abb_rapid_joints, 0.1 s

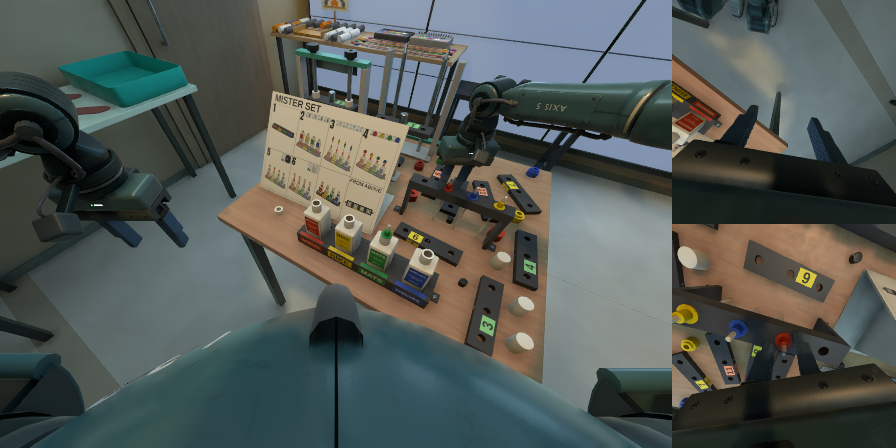R joints 101 39 -117 70 -74 74 -152, 569 -292 156, 1 1 -100, 2 100 1, 28. L joints 113 76 -106 130 -82 92 -127, 337 300 233, 1 0 -100, 0 100 0, 70. Torso joints 384. Base. Head 0 50. Camera 106 0 547, 64 0 -77, 0 -100 0
T_ROB_R: MoveAbsJ [101.2,38.7,-117.2,69.9,-74.1,74.0,-152.0], vmax, fine, tool0;
T_ROB_R: g_MoveTo 28.4;
T_ROB_L: MoveAbsJ [112.7,76.3,-105.5,129.6,-82.4,91.6,-127.3], vmax, fine, tool0;
T_ROB_L: g_MoveTo 69.8;
Set_torso [383.7];
Set_base [0.0,0.0,0.0];
Set_head [0.0,50.0];

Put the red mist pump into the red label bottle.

T_ROB_R: g_MoveTo 9.4;
Set_base [-0.2,-0.2,0.0];
Set_head [0.1,49.9];
